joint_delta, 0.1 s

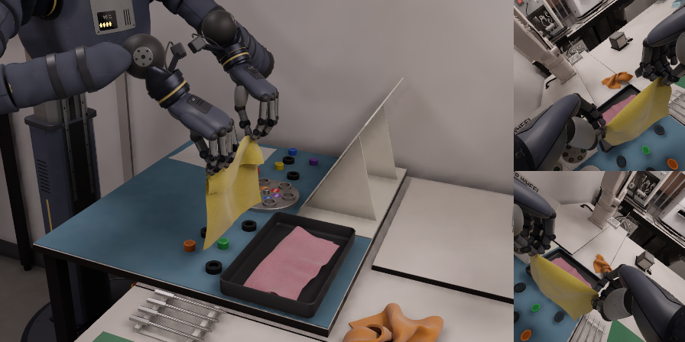R joints 54 52 -55 108 59 -65 33, 554 -192 257, -4 13 -99, 95 32 0, 1, tips 17 40 123, 21 65 125, 4 47 126, -12 51 122, -28 53 109. L joints 51 11 -58 106 20 -99 68, 525 -31 257, 1 -14 -99, -100 -4 0, 0, tips 16 -41 122, 20 -56 124, 4 -55 124, -13 -53 122, -28 -54 109. Torso joints 770. Base. Camera 1141 -940 670, -50 76 -41, 83 56 2

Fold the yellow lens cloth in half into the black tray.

R499502501503499500502499t499504498i500500499m500496498r500500500l500500500 L500500500503499498501501t500497499i500503499m500500500r500500500l500500500 B500500500
